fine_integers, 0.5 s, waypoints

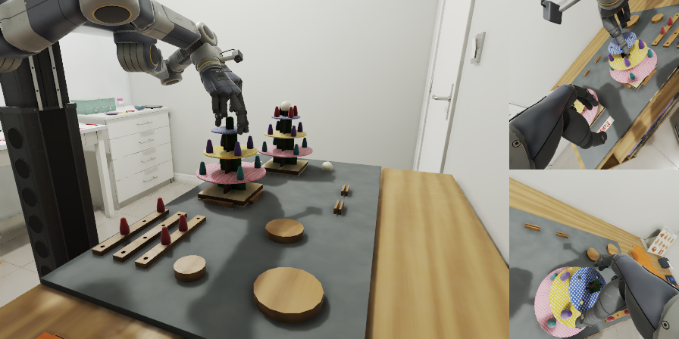R 459 95 200, 1 1 -100, 85 -52 0, 96, tips 15 -12 123, 24 106 124, 6 106 125, -10 40 66, -21 39 60. L 334 309 220, 0 0 -100, -94 33 0, 52, tips 15 -13 125, 23 -80 126, 6 -81 126, -10 -40 66, -21 -39 60. Base. Camera 822 -595 326, -38 88 -30, 92 39 0
45911,9526,19959,-27348,-15382,-186,9600,1502,-1228,12284,2414,10596,12415,648,10638,12504,-1005,4021,6608,-2142,3902,5973,33438,30928,21982,18138,-25624,-20,5202,1473,-1348,12472,2340,-8036,12553,638,-8064,12563,-960,-3993,6649,-2085,-3942,5992,0,0,0

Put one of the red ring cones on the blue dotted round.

43434,5045,20714,-26189,-17551,158,5502,1520,1507,12418,2403,7993,12533,643,8406,12504,-1008,4020,6621,-2075,3942,5876,33428,30937,21981,18182,-25544,13,5248,1493,-1373,12471,2337,-8052,12554,636,-7983,12478,-965,-3963,6592,-2062,-3944,6000,-23,5,1
